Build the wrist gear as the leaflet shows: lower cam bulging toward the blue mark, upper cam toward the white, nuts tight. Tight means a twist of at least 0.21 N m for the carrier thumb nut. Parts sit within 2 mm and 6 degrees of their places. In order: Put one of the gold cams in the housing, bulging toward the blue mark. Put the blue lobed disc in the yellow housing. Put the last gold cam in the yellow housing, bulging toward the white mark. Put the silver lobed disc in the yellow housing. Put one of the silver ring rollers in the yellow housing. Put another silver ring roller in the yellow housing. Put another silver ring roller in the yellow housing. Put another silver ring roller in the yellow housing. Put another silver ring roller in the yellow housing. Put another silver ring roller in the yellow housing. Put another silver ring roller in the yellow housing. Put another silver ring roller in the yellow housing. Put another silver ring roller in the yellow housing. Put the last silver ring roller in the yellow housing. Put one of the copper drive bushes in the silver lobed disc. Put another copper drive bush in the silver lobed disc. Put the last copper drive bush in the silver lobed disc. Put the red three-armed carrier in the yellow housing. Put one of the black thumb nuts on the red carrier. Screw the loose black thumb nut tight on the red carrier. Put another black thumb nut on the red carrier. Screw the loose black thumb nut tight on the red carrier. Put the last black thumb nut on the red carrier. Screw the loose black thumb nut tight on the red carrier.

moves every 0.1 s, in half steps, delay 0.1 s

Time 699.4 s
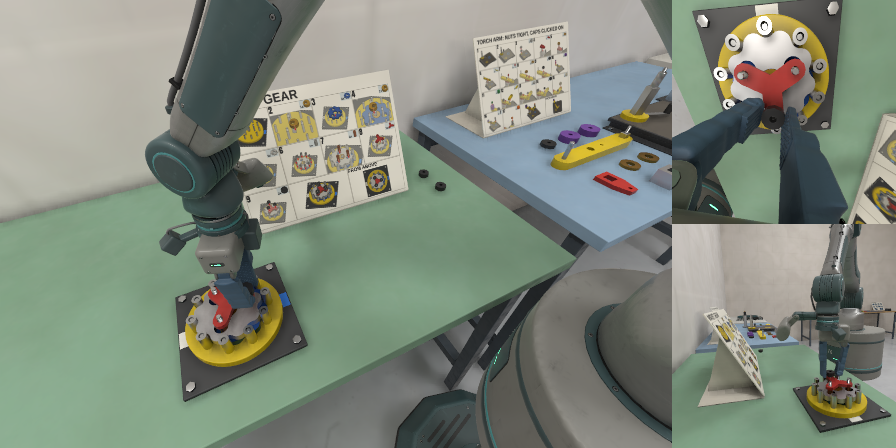C544 R458608326498600500501500600026e524478304

hold
R503494501
R503494501500500500515
R503494501500500500510
hold
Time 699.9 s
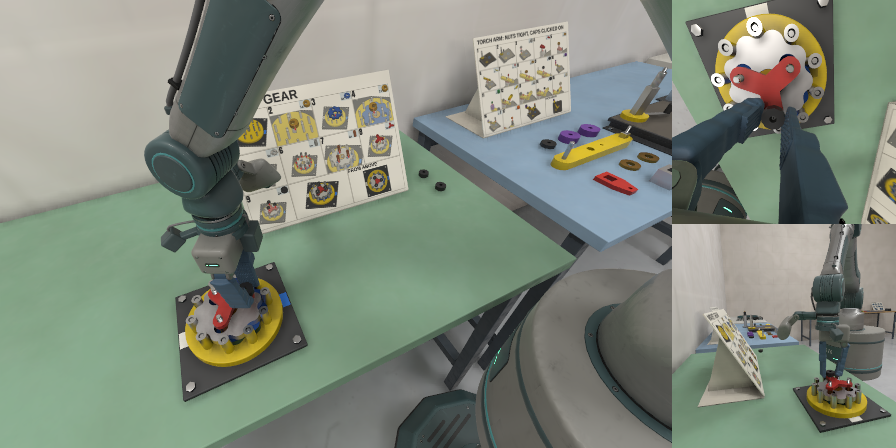C544 R458608326499600500505500600026e524478304

hold
hold
R503498501
R502498506500492500500
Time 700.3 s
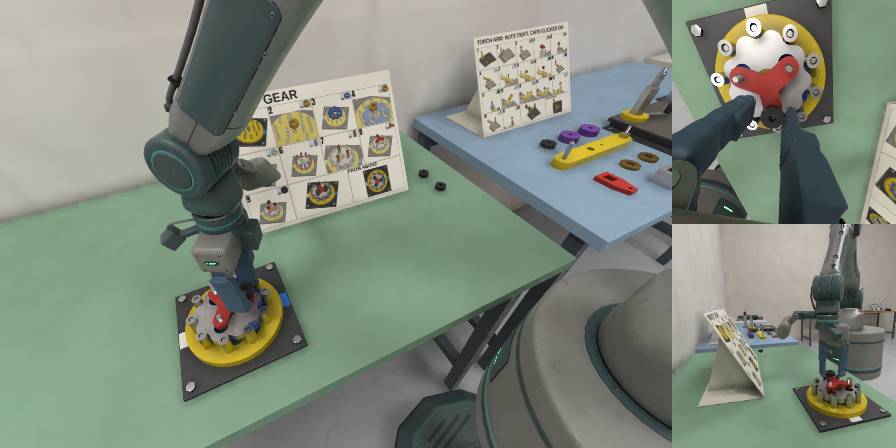C544 R458607326499600500505500600036e524477304

R497498503500450500500
R491500499500406500500
R487500494500386500500
R489498491500384500500
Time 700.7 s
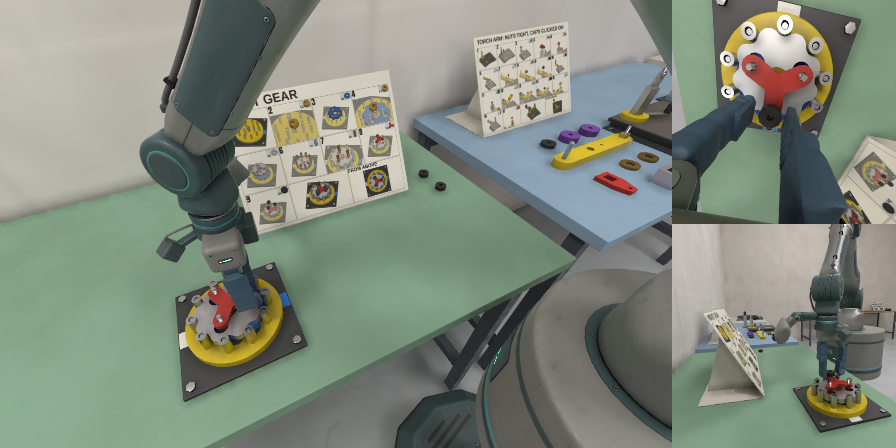C544 R457608327500600500459500591036e523478305

R492496488500384500500
R493496485499384503500
R497496484499384503500
R501496483500384500500
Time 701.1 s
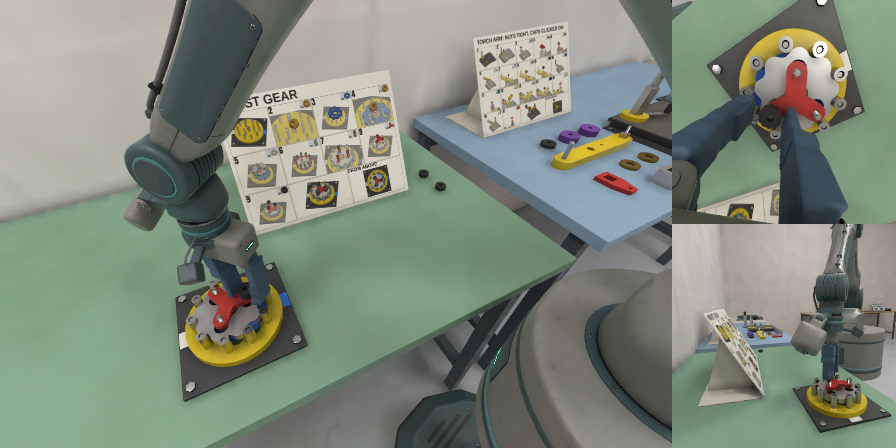C544 R454608324499600500403499525036e522480303

R505496482500384500500
R507498483498384501500
R512498486498384501500
R515496489500384500500
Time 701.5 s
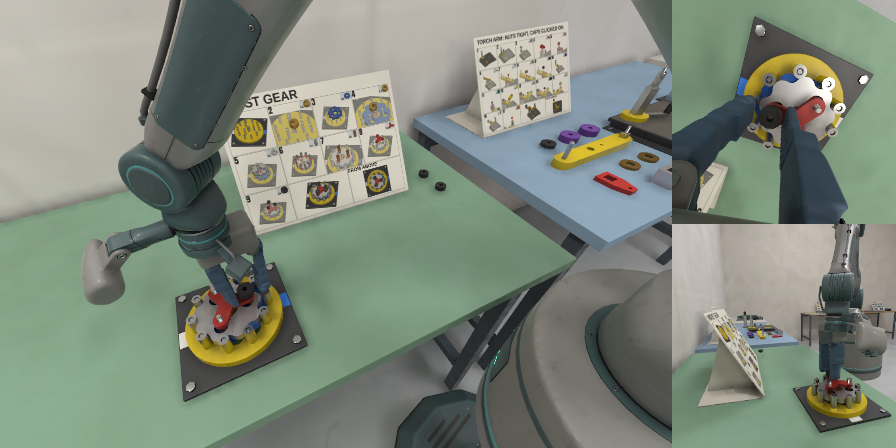C544 R455608320499600500419500441036e522479301

R517496493500384500500
R519498494499384498500
R518498498499384498500
R520496502500384500500
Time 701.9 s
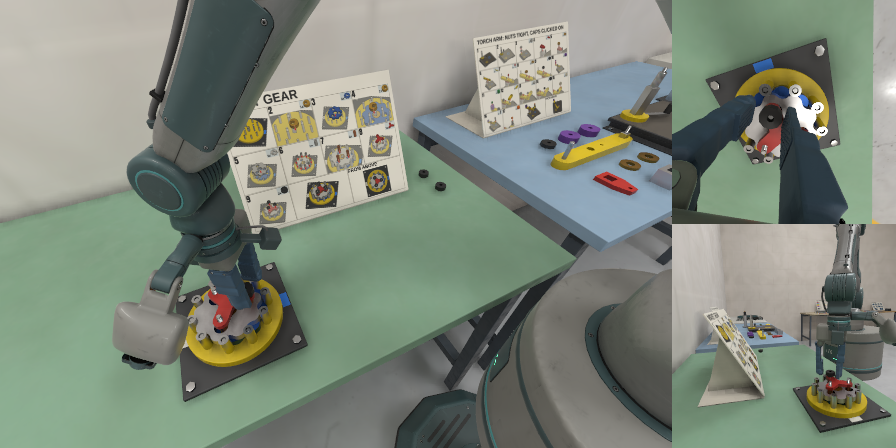C544 R458608319499600501495501400036e523477300

R519496507498384501500
R518496509499384498500
R516498510501384497500
R512498511500384500500
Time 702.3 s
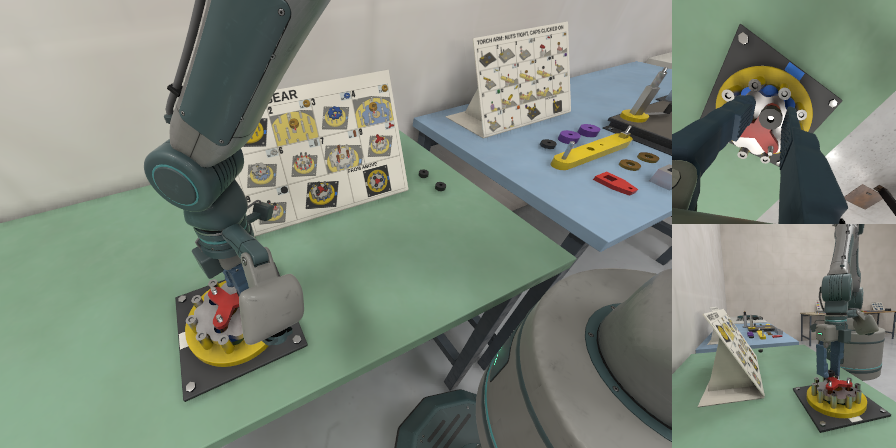C544 R461608320499600500574501433036e525475301

R507498515500384500500
R505498517500384500500
R502498518502382499500
R499496517502382499500
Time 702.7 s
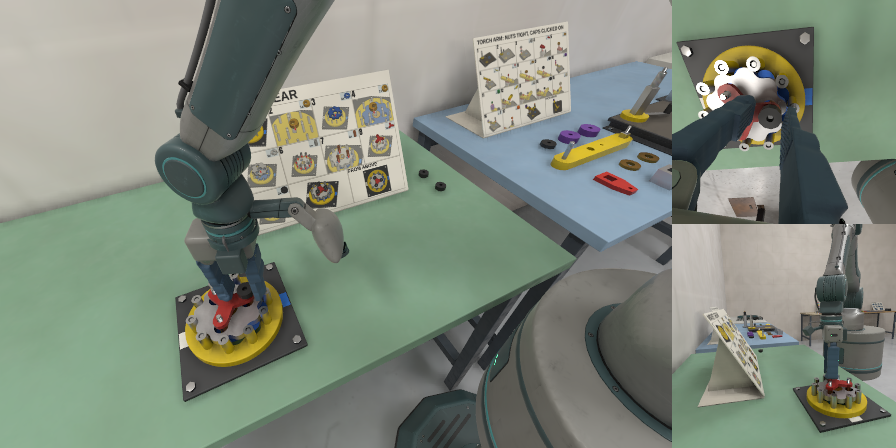C544 R462608323499600499599501516036e526475303

R494496513500384500500
R493498511501392502500
R496498508501434502500
R501496502502478499500
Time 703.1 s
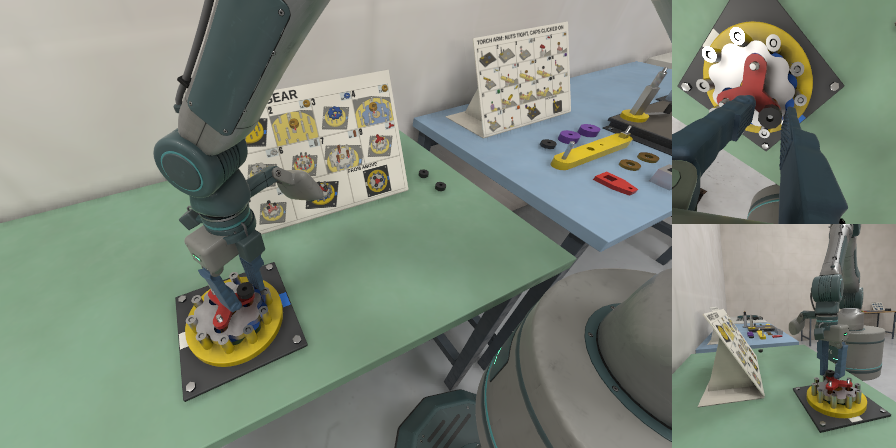C544 R461608326499600500556501583036e525477304

hold
hold
R501498497501502502481
R499496496
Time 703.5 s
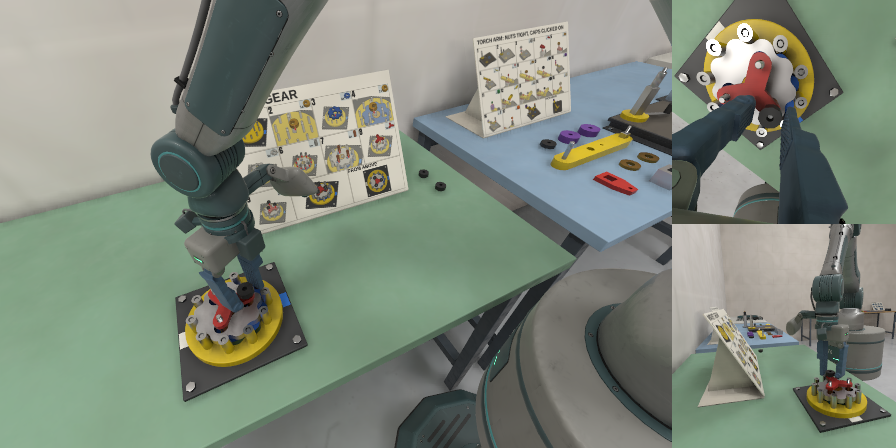C544 R460608326500600500553500585036e525477304

hold
R501496497500508500500
R507498496498548501500
R510498493498592501500
